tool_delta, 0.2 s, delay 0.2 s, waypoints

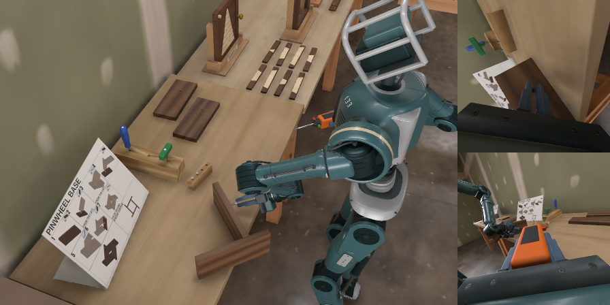R 366 1263 1429, -93 1 -36, -36 0 93, 42. L 17 1383 1123, -89 45 8, 30 71 -64, 9. Base. Camera 2240, -1 71 71, 100 2 0

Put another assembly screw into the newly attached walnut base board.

R501499500500500500490 L500499501500500500499
